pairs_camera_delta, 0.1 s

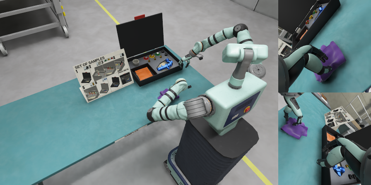R 363 -210 1572, -1 72 70, -100 1 -2, 27, tips 13 20 104, 17 59 105, 4 59 105. L 267 19 1502, 7 75 66, 45 57 -69, 23, tips 12 -22 104, 18 -57 105, 3 -57 105. Base. Camera 1180, 0 -66 -75

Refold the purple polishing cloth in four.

R: position x=-9 y=+12 z=-3 rotation rx=-0.3 ry=-2.0 rz=-1.0 grip=-5 thumb thumb_x=+0 thumb_y=+5 thumb_z=-1 index index_x=+0 index_y=-3 index_z=+0 middle middle_x=+0 middle_y=-2 middle_z=+0 | L: position x=-3 y=-9 z=-13 rotation rx=+0.0 ry=+0.2 rz=+0.2 grip=+5 thumb thumb_x=+0 thumb_y=+2 thumb_z=+0 index index_x=+0 index_y=-2 index_z=+0 middle middle_x=+0 middle_y=-2 middle_z=+0 | base forward=+0 left=+0 turn_left=+0.0
